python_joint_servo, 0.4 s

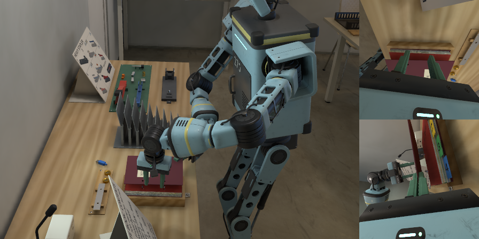R joints 45 1 -98 83 -55 -50 7, 370 202 885, 75 65 -10, -3 -12 -99, 2. L joints 84 55 -95 83 -87 70 -84, 478 360 906, -2 -15 -99, 94 -35 3, 45. Torso joints 518. Base. Camera 633 1624 1916, -16 -85 -51, -99 16 4
right.servo_j([0.777, 0.023, -1.716, 1.443, -0.964, -0.879, 0.119])
right.gripper.move(0.002)
left.servo_j([1.459, 0.956, -1.660, 1.444, -1.527, 1.226, -1.465])
left.gripper.move(0.045)
torso.move(0.518)
base.move(0.000, 0.000, 0.000)

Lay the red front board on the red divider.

right.servo_j([0.775, 0.006, -1.717, 1.410, -0.981, -0.870, 0.135])
right.gripper.move(0.000)
left.servo_j([1.459, 0.956, -1.660, 1.443, -1.526, 1.226, -1.467])
